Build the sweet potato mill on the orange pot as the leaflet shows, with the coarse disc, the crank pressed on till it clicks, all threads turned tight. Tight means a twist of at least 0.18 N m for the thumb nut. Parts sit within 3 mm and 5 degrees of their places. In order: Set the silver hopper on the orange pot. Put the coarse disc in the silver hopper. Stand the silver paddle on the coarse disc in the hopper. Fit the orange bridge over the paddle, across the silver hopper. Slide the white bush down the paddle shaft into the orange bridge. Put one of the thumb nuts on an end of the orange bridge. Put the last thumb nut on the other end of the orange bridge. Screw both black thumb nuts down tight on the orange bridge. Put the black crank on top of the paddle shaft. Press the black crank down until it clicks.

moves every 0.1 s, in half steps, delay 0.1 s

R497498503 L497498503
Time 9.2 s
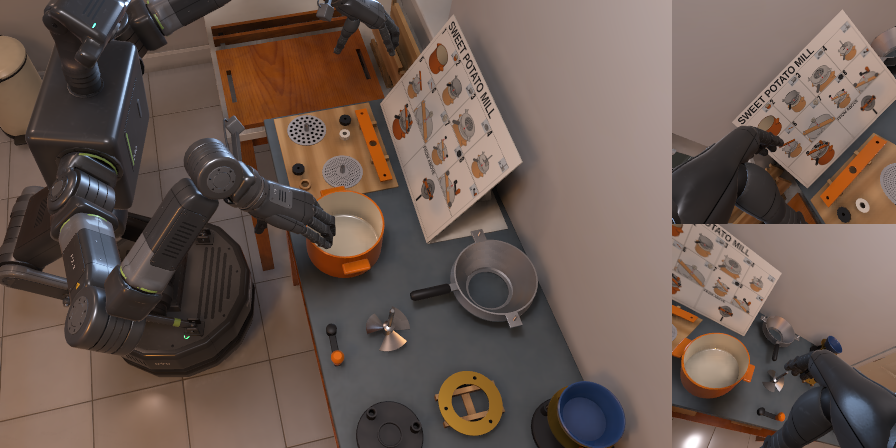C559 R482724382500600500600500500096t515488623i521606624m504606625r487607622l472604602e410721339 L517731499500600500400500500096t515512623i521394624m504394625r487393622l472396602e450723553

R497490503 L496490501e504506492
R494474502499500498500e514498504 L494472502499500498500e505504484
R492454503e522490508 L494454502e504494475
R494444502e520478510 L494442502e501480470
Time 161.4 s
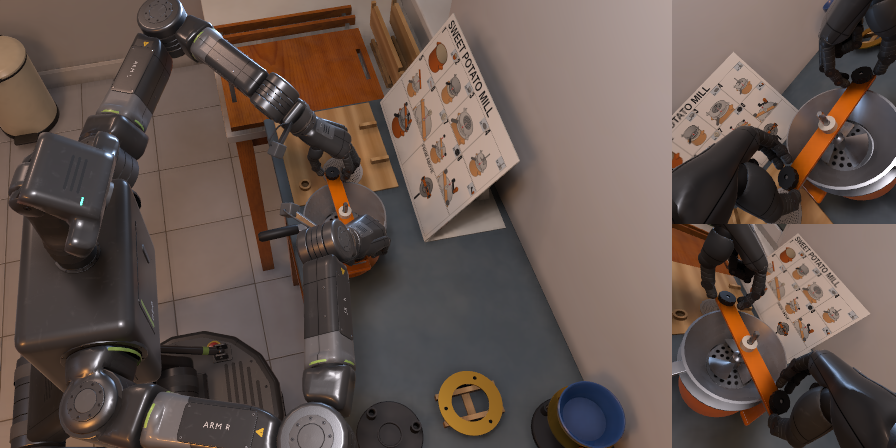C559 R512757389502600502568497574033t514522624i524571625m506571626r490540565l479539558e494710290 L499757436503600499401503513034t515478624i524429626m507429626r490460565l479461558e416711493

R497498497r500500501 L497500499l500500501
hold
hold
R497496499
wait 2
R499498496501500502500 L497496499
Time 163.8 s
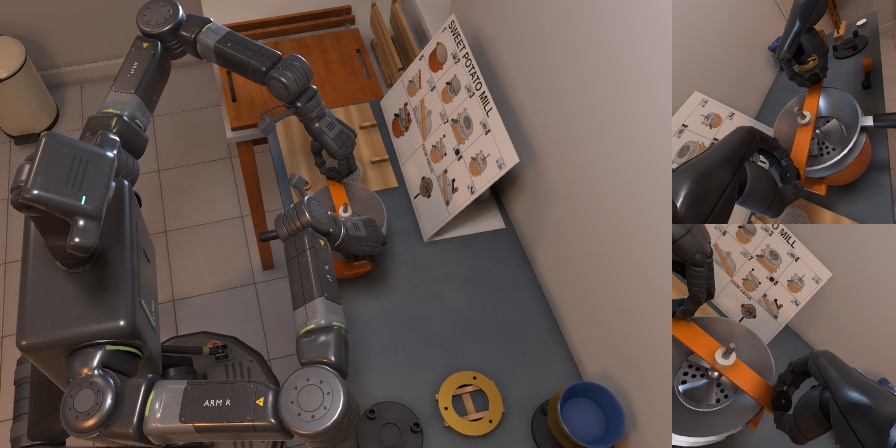C559 R512758389503600501594497534018t509529623i525561624m505564625r491540559l479539553e494705300 L500757437503600498418503557019t524470624i523435626m506439624r491460559l479460553e414714494

Rt514532487m500482492r499501498 Lr499499499
Lt490468486i499521492
Rt515532487r499501499l500501499
R499496496500496500500t508517495i498493498m499491496r500501500l500501500 L497498499501498502500t495484495i499510497m500508497
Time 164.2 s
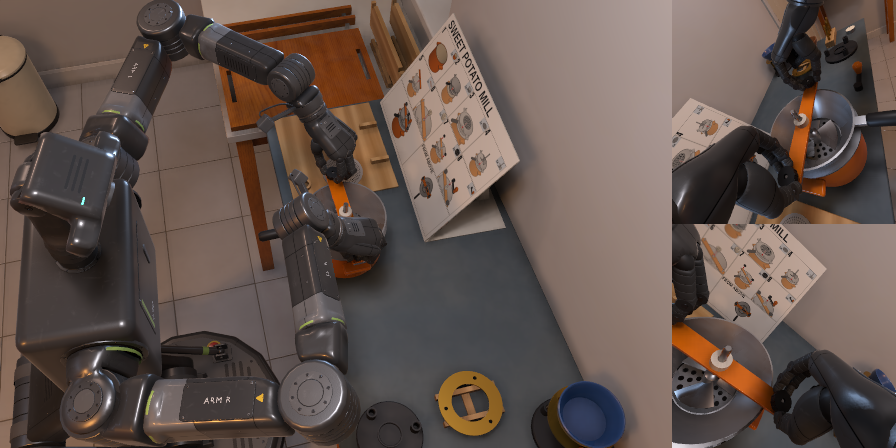C559 R512758389503600501596497527019t509529623i525561625m507564625r490541557l479540552e494705302 L499757436503600497422504562019t521470624i523437625m506436625r490459557l478459551e414715494

R499496496500488500500t499500500i500499500m499500500r501500501l500500501 L497496499501490502500t502500500i499498501m500502500r501500500
R501496496500482500500t499499500i500501500m500501500l500499501 L497496499503484501500t502501500i499497501m500501500
R501498496500480500500t499499500i500501500m500501500 L496498499502480499500t502502500i499497500m500500499
R499498496502484499500t500499500i500502500m500502500 L497498497500484500500i499497499m500499499
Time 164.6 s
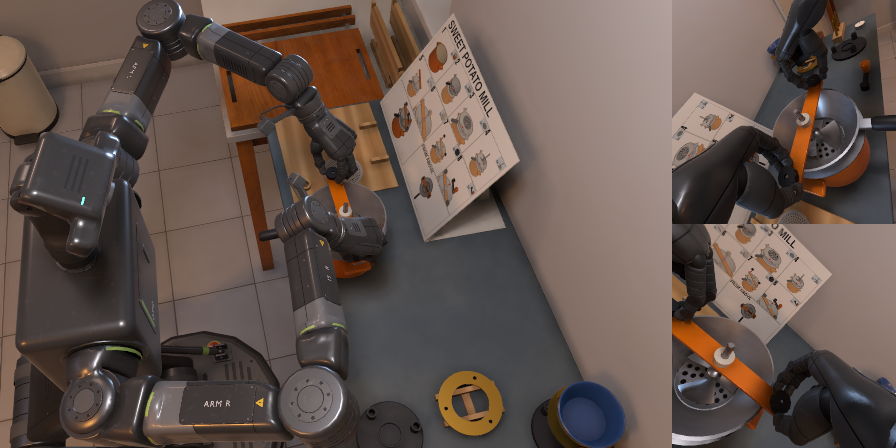C559 R512757389503600501594497535023t509527624i526563625m506566625r491541558l478540552e494705300 L499757436503600498418504556023t522472624i523434626m506435626r491459557l478459551e414714494

Rt500498500i500502500m500503500 Lt500503499i499497499m500499499
Rt502495500i499506500m500505500r499499502l501500502 Lt497505500i500495500m500495500r499501504l500501503
Rt504496500i499507500r500498503l501498503 Lt495504500i501497500m500494500
Rt505498500i498505500m500502500r500499506l501499505 Lt495503501m500496500l501503504
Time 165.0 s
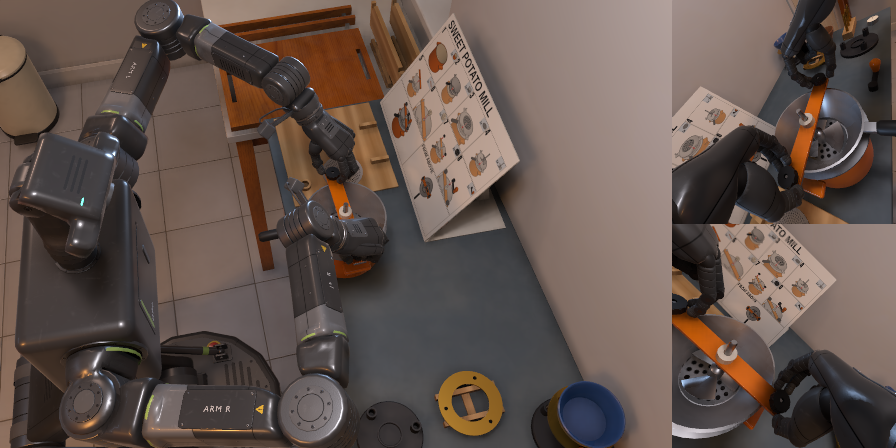C559 R512757389503600502592496540028t509524624i525566625m507569625r491541558l478540553e494706298 L499757436503600498415504552029t522475624i522430625m506433625r491459558l478459552e413714494

R497498499t504499500i499503500m500502500 Lt496503501i501498500m500497501r500500505l501501504
R497496499t502498501i499502500m500502500l500500503 L497496499t497502500m500498500l500501504
R497492499r499500502 L497492499r500500504
R497484497l500500502 L497484499l500500502
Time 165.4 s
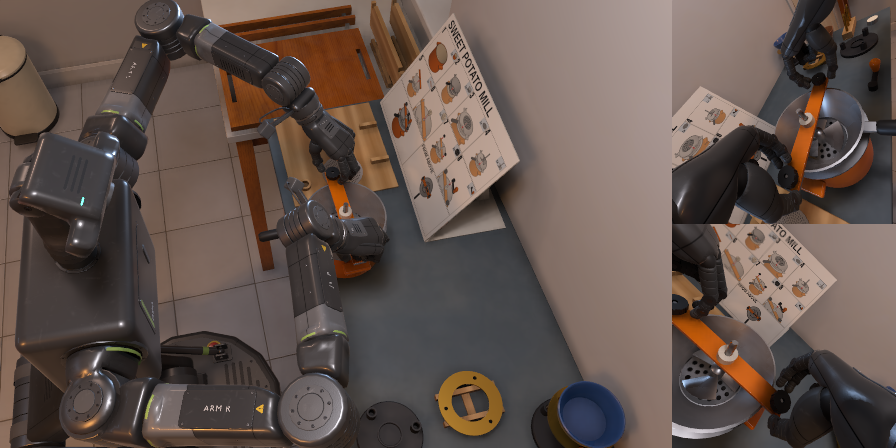C559 R512757389503600502592497540036t514521624i524572625m507572625r491540564l479539558e494706298 L499757436503600498415504552037t516479624i523427626m506427625r490460564l479461557e413714494

R496474495t501502500m500499500r500500502 L497474499502498499500t499503500i500498500m500498500
R491468480500502500500i500499500 L495460504t500508500i500492500m500492500
R481468462500506500500e489474472 L492450513t500513500i500487500m500487500
R468488437500514500500 L486450528499498498500t500515500i500485500m500485500e474492504
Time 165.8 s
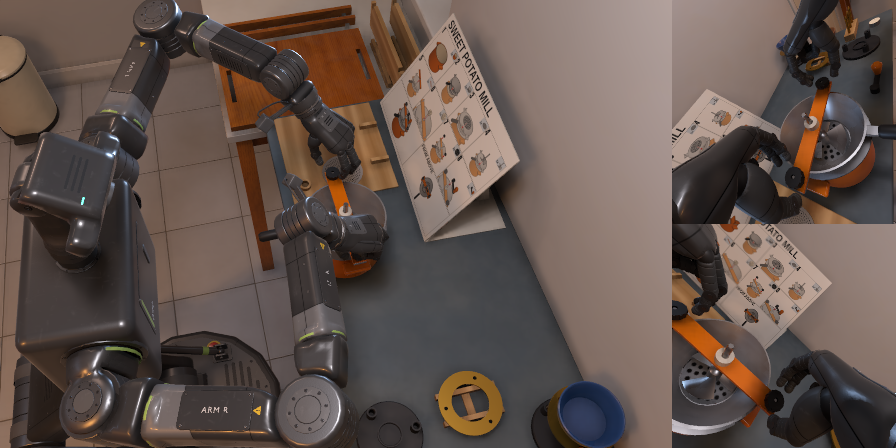C559 R511753388503600502592497540036t515522625i524573625m507572625r490540566l479539560e494704297 L499753437503600498414504551043t515482624i524424626m506424625r490460566l479461559e413713494

R458512419498518501500 L481454538499496498500
R452534408498520501500 L478458547499496498500
R455550410498520501500 L477460550499496498500
R463572426500518500500 L477462552499496498500
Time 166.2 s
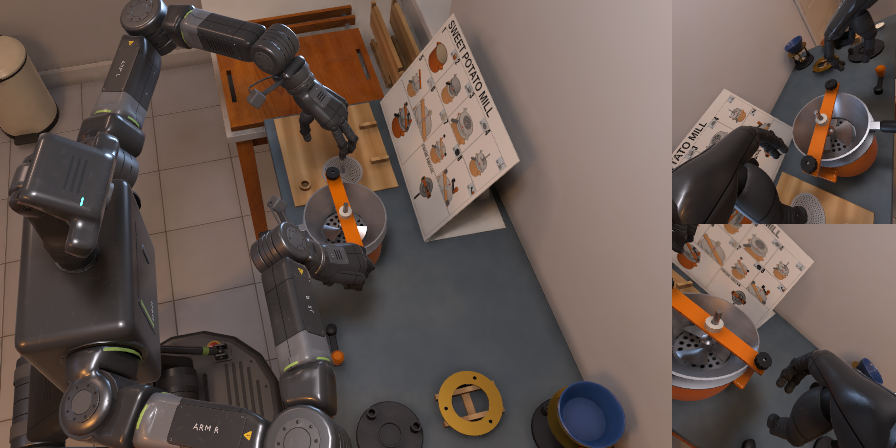C559 R503756372503600501596497528035t515522625i524572625m507572625r490540566l479539560e491702287 L495743445505600498413505549072t515496624i524409626m506409625r490460566l479461559e407712495

R474588448500514500500 L477464552499496498500
R484592472498508501500e509544497 L479464551499496498500
R494584487498506501500 L479464551499496498500
R497562497 L479462549499494498500
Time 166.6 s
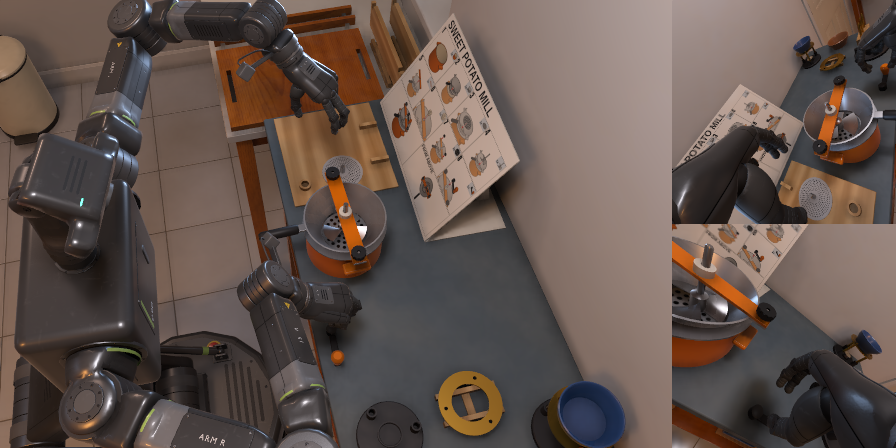C559 R498773362503600500598497520035t515522625i524572625m507572625r490540566l479539560e492711281 L491736456506600497412507547073t515497624i524409626m506409625r490460566l479461559e400714497

R497540499 L478466547499496498500
R499516498 L482472535499496498500
L487478523
L493488511
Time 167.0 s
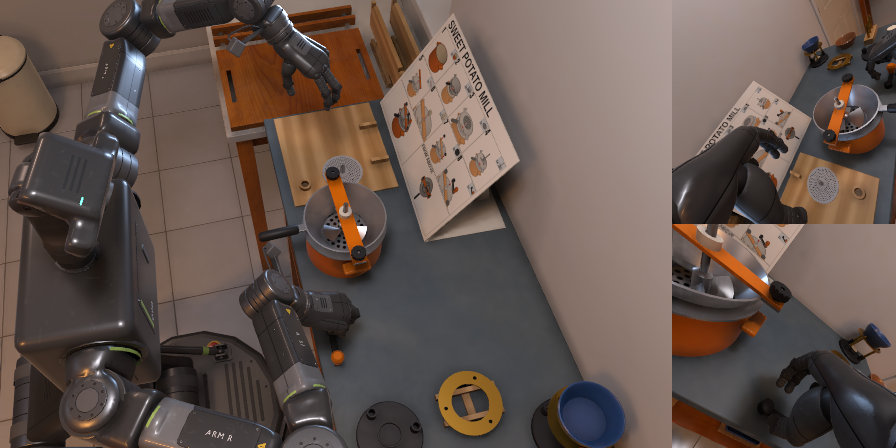C559 R498780363503600500598497519035t515522625i524572625m507572625r490540566l479539560e493716283 L488730465508600496411509544073t515497624i524409626m506409625r490460566l479461559e396716497

hold
hold
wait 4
R501500497
hold
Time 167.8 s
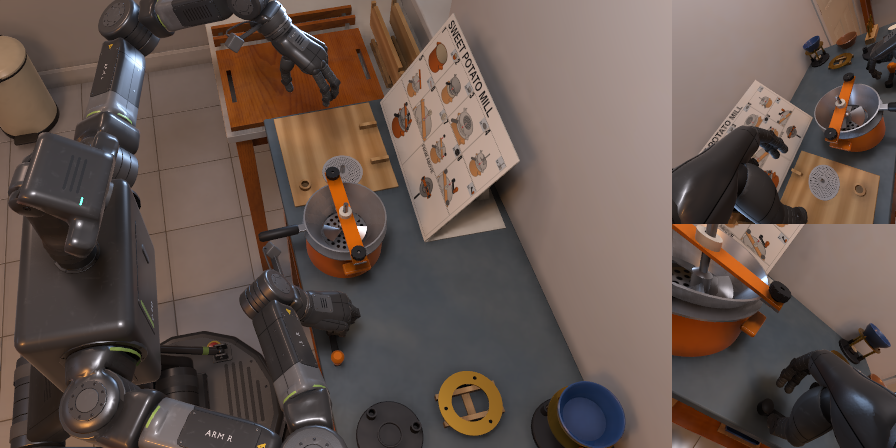C559 R498780363503600500598497519035t515522625i524572625m507572625r490540566l479539560e493716283 L487729466508600497410508544073t515497624i524409626m506409625r490460566l479461559e395716497

hold
R499498498
hold
Lt505498501i500497499
Lt532480500i501486497m500489501r500501507l500500501
Lt553454487i502467487m500469498r499493532l500501513
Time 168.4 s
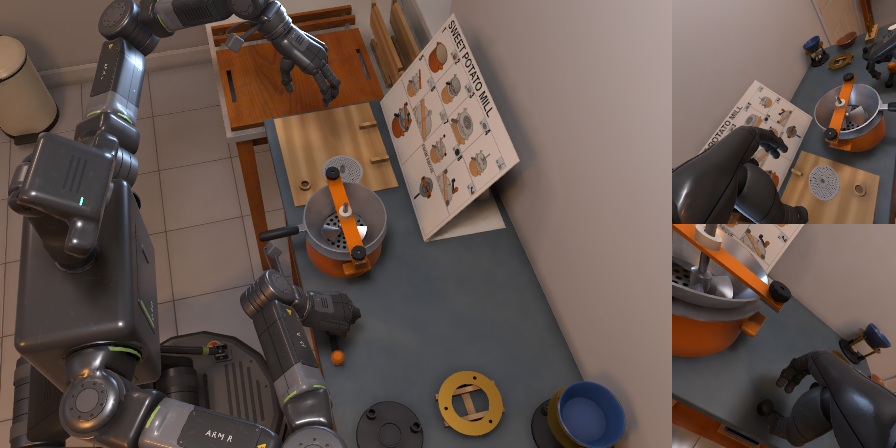C559 R498780363503600500598497519035t515522625i524572625m507572625r490540566l479539560e493716282 L487729466508600497410508544073t516497624i524409625m506409625r490460566l479461559e395716497

Lt549431468i502460481m499456490r494453553l493478540
Lt516424454i502466478m498457481r494408533l482435537
Lt488441461i501483486m498469480r494409501l481422513
Li500493493m499486489l487440486
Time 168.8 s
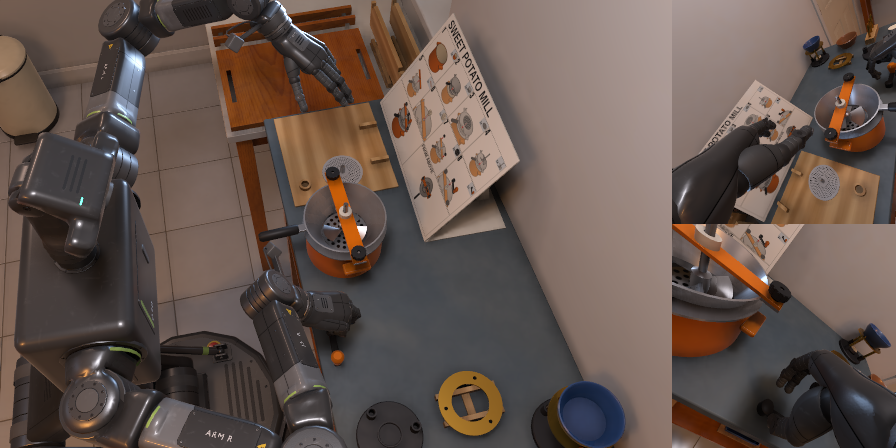C559 R498780363503600500598497519035t515522625i524572625m507572625r490540566l479539560e493716283 L487729466508600497410508544041t573417588i526363604m505358612r485393621l467420605e395716497

Lt491490494i499501502m500497497r499483488l496476485
Lt496506506i494520517m499523515r500505503l499495495
Lt494521513i490553527m499569518r502545517l502521513
Lt484534512i492579520m501597485r505587498l510558512
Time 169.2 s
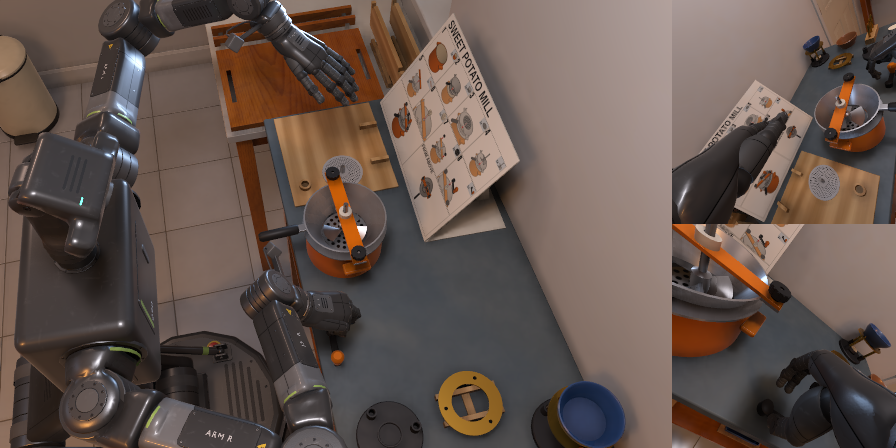C559 R498780363503600500598497519035t515522625i524572625m507572625r490540566l479539560e493716283 L487729466508600497410508544019t558401579i522372612m504364616r483367608l459381589e395716497

Lt472543502i497564508m503577457r506585460l517576482
Lt472538494i500537498m502536457r505549447l514555458
Lt481524494i502519496m501507479l510521462
Lt489512498i501509498m500502493l503503486
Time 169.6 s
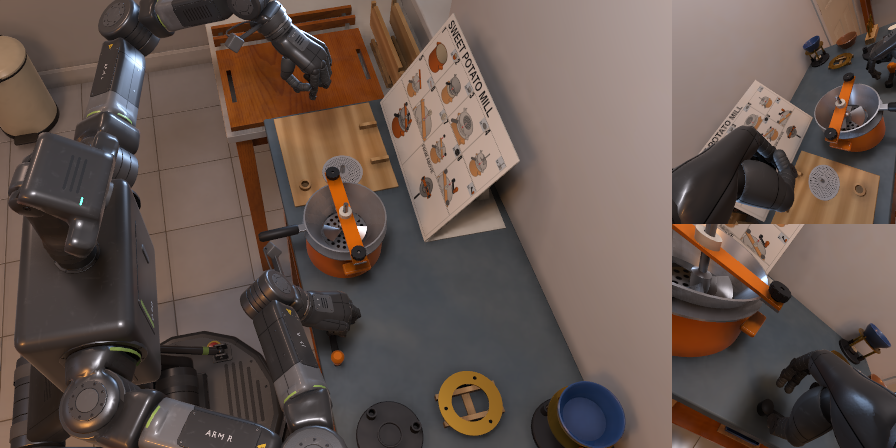C559 R498780363503600500598497519035t515522625i524572625m507572625r490540566l479539560e493716283 L487729466508600497410508544000t529448584i516446626m506456581r490460572l476461569e395716497

Lt497503499i501504499m500500495r500500497l501500495
R499504498 Lt498502499i500502499
R499514496502502499500
R499528496 Lt498501499
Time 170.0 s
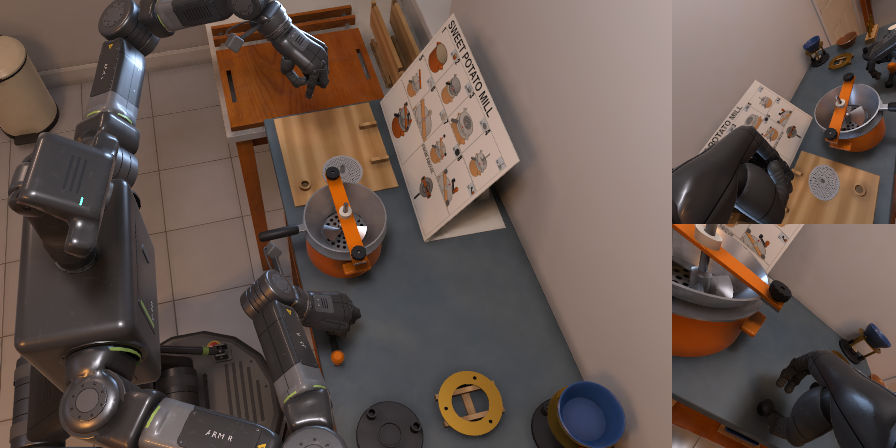C559 R498781363503600500598497519035t515522625i524572625m507572625r490540566l479539560e493716283 L487729466508600497410509544000t522455581i517452624m506456575r490460566l478461560e395716497

R499542496 Li500501500
R499544498t500505500i500496500m500495500e505522509 Li500500501
R499536498
R499520498t500505500i500496500m500494500
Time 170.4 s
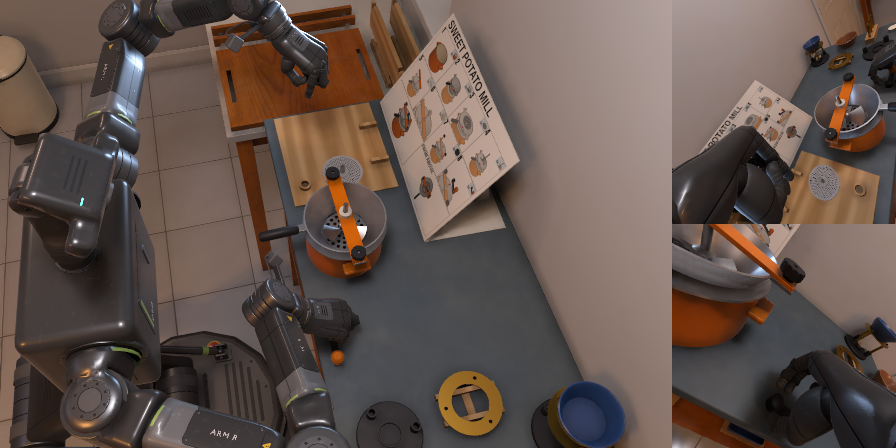C559 R498789362503600501598497518030t515525625i524570625m507569626r490540566l479539560e494721283 L487730466508600497410508544000t521456581i517452624m506456574r490460566l478461560e395716497

Rt500505500i500496500m500494500
Rt500505500i500496500m500494500
R499500498t500505500i500496500m500494500
Rt500500499i500495500m500499499
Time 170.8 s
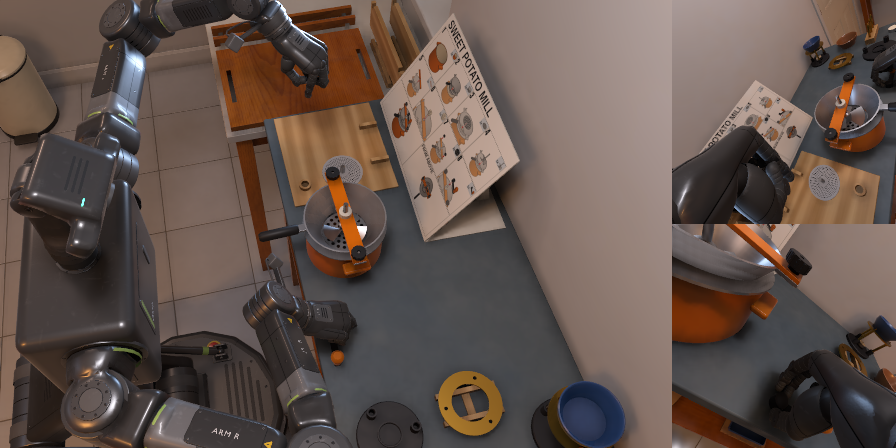C559 R498790362504600501598496518019t515530625i524565625m507563626r490540566l479539560e494722284 L487729466508600497410509544000t521456581i518453624m506456574r490460566l478461560e395716497

Rt500499499i500495500
Ri500497500
Rt501514497i499497499m499493498r500500499l500501499
Rt502524493i499493497m499489496r500500497l501500497
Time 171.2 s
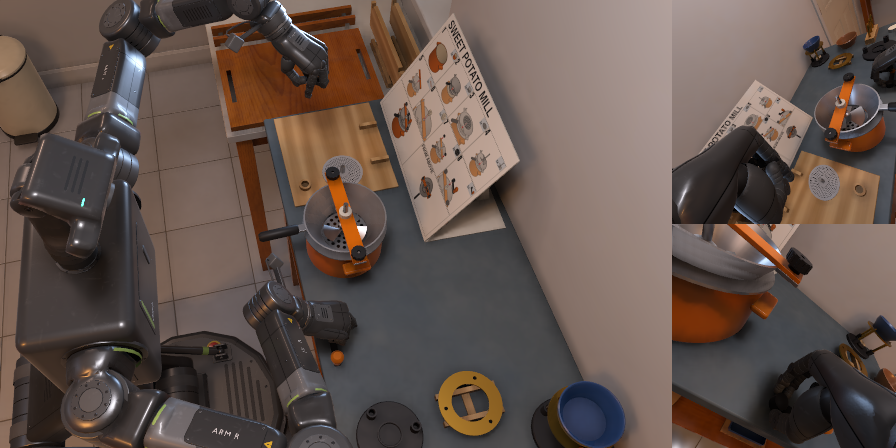C559 R498791362504600501598496518019t515528624i524561626m507562625r490540566l479539560e494722284 L487729466508600497410508544000t521456581i518453624m506456574r490460566l478461560e395716497

R499496498t501517496i499496498m500492498l501500497
R499488498t501517495i499493497m500491496r500500497l501500497
R499474498t501519493i498491496m500489495r500500497l501500497
R499450498t501521493i498490497m499487495
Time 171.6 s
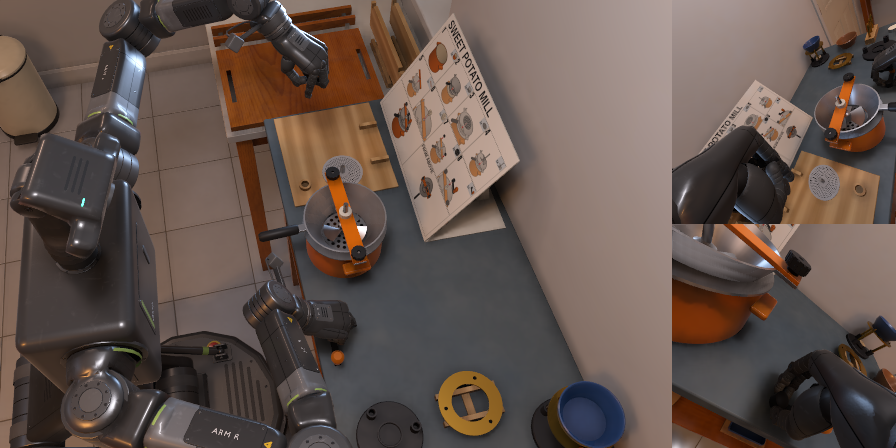C559 R498790362503600501598497518015t516532624i524562625m506562626r491540563l479539556e494722284 L487729466508600497410508544000t521456581i518453624m506456574r490460566l478461560e395716497

R499426498m499488495r500500497l500500498
R500404500498498501500l500500498e489438493
R500394506r499500497e487430498 Le498500501
R503390520t502522492i498490497m500487494r499501498l500501498e490434514
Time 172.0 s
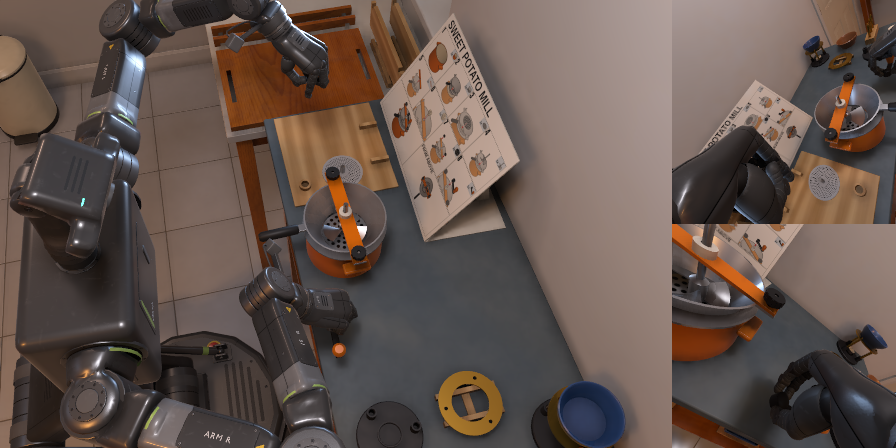C559 R498777363503600501598497518014t515532624i524561625m505561626r491540560l479539554e493715282 L487729466508600497410508544000t521456581i518453624m506456574r490460566l478461560e395716497

R504396537497498499500t501520493i499491497e494438532
R508406556497496499500r500501499 Le497496499
R510418575497496499500r500501499l500501499
R513436589498496501500
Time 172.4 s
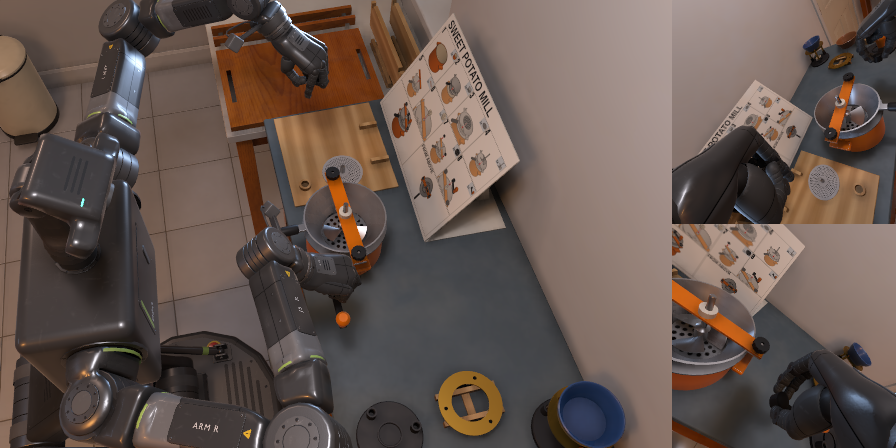C559 R500755371504600499598497520014t515532624i524561625m506561626r490540557l479540552e491702287 L487730466508600497410508544000t521456581i518453624m506456574r490460566l478461560e395716497

R513450597497496499500
R515458602r500502499l500501500
R513460603497496499500
R513462601t501522492i498491497e485482600
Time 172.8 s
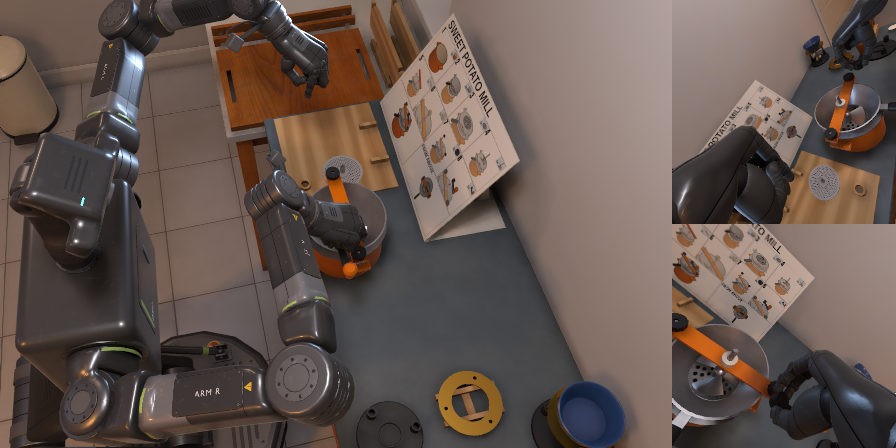C559 R503745391504600497597497523014t515532624i524561625m506561626r490542556l478541551e491696306 L487729466508600497410508544000t521456581i518453624m506456574r490460566l478461560e395716497

R513466597499496498500t502525490i497489496m500485493e479482596
R510480581499498498500t502528489i497488496m500484492
R508498561499498498500t503529488i497487495m499483491
R504514532
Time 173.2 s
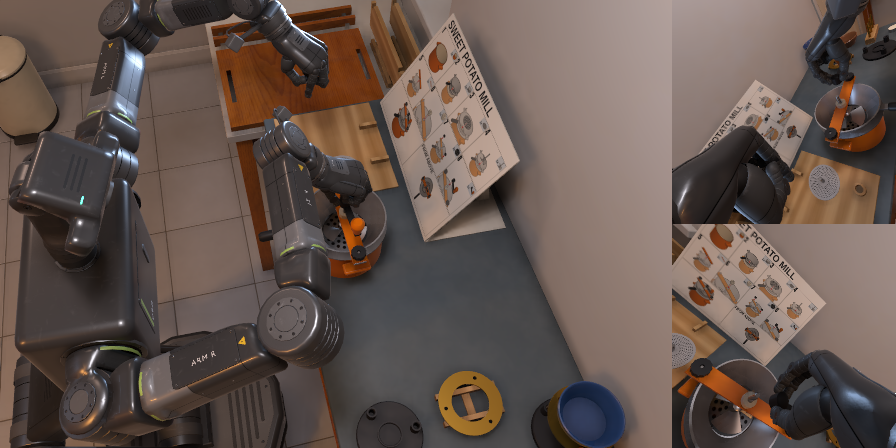C559 R505740410504600495597497525014t515532624i524561625m507561625r490543556l478542551e488693324 L487729466508600497410508544000t521456581i518453624m506456574r490460566l478461560e395715497

R503520509
R499514496
Rt502522492i499491497m500487494
Rt502520493i499492497m500488494
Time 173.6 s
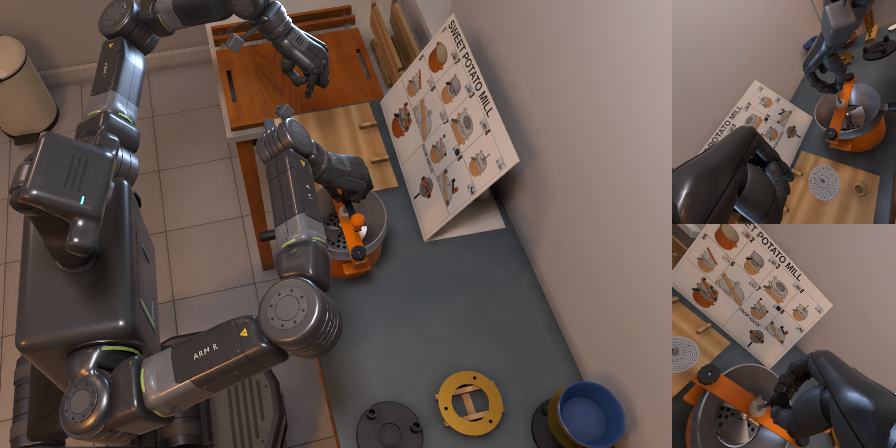C559 R506743412504600495597497525014t515532624i523561625m505561625r490543556l478542551e488696328 L487729466508600497410508544000t521456581i518453624m506456574r490460566l478461560e395715497

hold
hold
R498508501499502498500
R499518503497506499500
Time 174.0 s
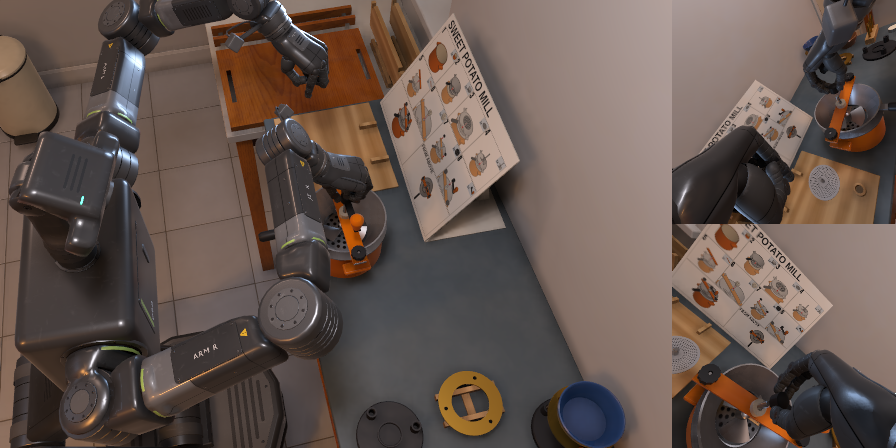C559 R506743412505600495597497525014t516532624i524561625m506561625r490543556l478542551e488696328 L487729466508600497410508544000t521456581i518453624m506456574r490460566l478461560e395715497

R499522503497506499500
R499518503497504499500
R497518499
R497516497
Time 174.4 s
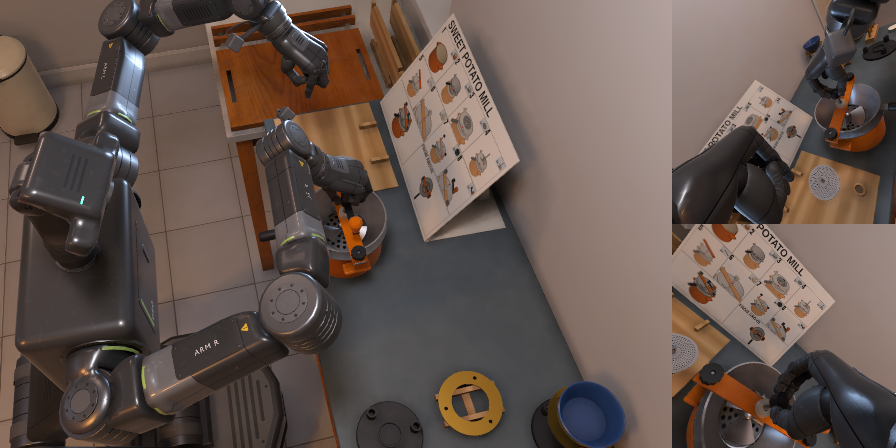C559 R506748413505600493597496522014t516532624i524561625m506561625r490543556l478542551e488697331 L487730466508600497410508544000t521456581i518453624m506456574r490460566l478461560e395715497

R499510496
hold
hold
hold
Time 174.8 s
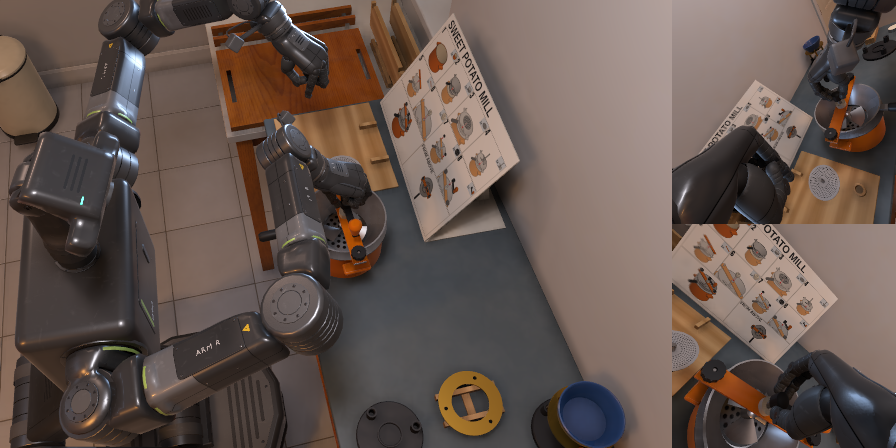C559 R506750413505600493597496522014t515532624i524561625m506561625r490543556l478542551e488699331 L487729466508600497410508544000t521456581i518453624m506456574r490460566l478461560e395715497

R499498498500502500500
R499500498t500516495i499494498m500490496
R499502498t500505499i500498500m500497499
Rt500499500i500501500m500501500
